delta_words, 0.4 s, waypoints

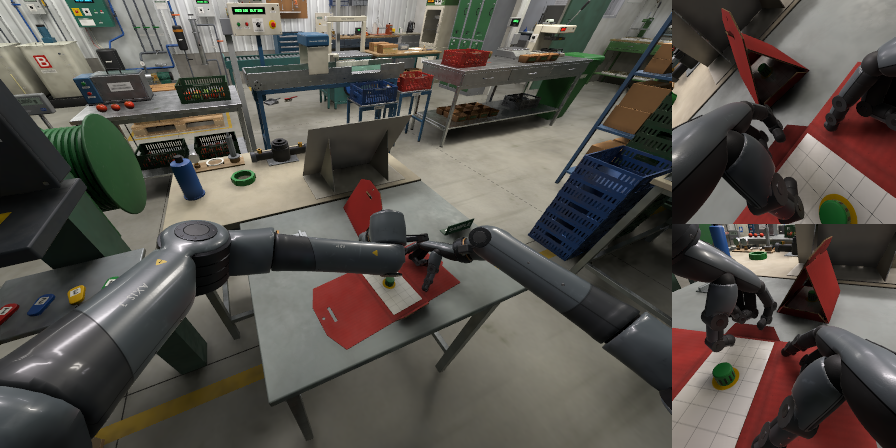R 217 565 437, -53 81 -27, -40 5 92, 72, tips 17 -15 121, 29 103 124, 6 44 74, -13 41 66. L 113 554 460, 3 99 -12, 17 -13 -98, 28, tips 17 -15 108, 27 -77 109, 6 -43 74, -13 -40 66. Base. Camera 1395, 0 66 75, 100 0 0

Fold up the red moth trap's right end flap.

R right 2 down 18 near 3 tipnear 1 ccw 1 tipright 1 close 15t491508500i499487503m500500500r500500500 L left 5 down 4 away 18 ccw 1 open 1t500500499i500500500m500500500r500500500 B500500500
